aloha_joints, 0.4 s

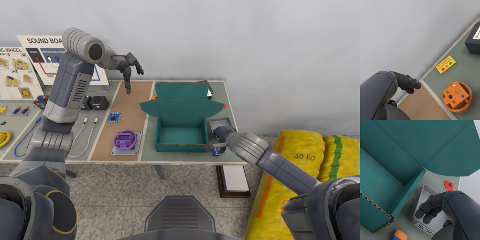R joints 77 47 -111 132 15 -83 50, 371 -172 86, 0 -4 -100, 100 7 0, 57, tips 15 12 124, 24 84 125, 6 85 125, -10 40 66, -21 40 59. L joints 37 65 -47 95 47 -92 16, 572 190 267, 7 -2 -100, -96 26 -7, 96, tips 15 12 123, 24 -105 124, 6 -106 125, -10 -40 66, -21 -39 60. Torso joints 581. Base. Head 0 54. Camera 106 0 632, 59 0 -81, 0 -100 0
[0.648, 1.138, -0.815, 1.653, 0.818, -1.603, 0.284, 1.00, 0.015, 0.012, 0.123, 0.024, -0.105, 0.124, 0.006, -0.106, 0.125, -0.010, -0.040, 0.066, -0.021, -0.039, 0.060, 1.349, 0.827, -1.938, 2.303, 0.265, -1.445, 0.874, 0.60, 0.015, 0.012, 0.124, 0.024, 0.084, 0.125, 0.006, 0.085, 0.125, -0.010, 0.040, 0.066, -0.021, 0.040, 0.059, 0.581, 0.000, 0.000, 0.000, -0.001, 0.944]

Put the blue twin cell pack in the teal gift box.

[0.648, 1.138, -0.816, 1.653, 0.818, -1.603, 0.284, 1.00, 0.015, 0.012, 0.123, 0.024, -0.106, 0.124, 0.005, -0.106, 0.125, -0.010, -0.040, 0.066, -0.021, -0.039, 0.060, 1.391, 0.825, -2.013, 2.273, 0.224, -1.380, 0.883, 0.65, 0.015, 0.008, 0.124, 0.024, 0.086, 0.125, 0.007, 0.086, 0.125, -0.010, 0.041, 0.066, -0.021, 0.040, 0.059, 0.581, 0.000, 0.000, 0.000, 0.000, 0.942]
